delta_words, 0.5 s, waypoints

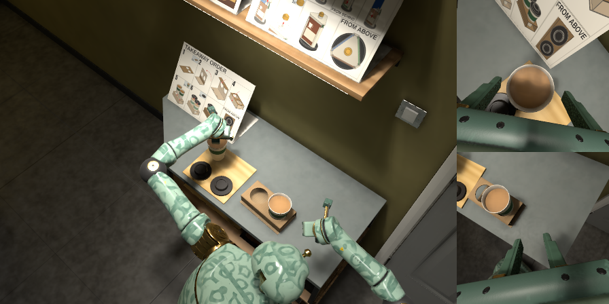R 290 1390 641, 0 89 46, 100 0 1, 36. L -55 1466 1086, 2 91 41, 100 0 -5, 106. Base. Camera 1615, -1 82 57, 100 1 0

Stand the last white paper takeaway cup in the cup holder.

R right 0 L left 3 down 1 away 4 ccw 1 open 4 B500500500
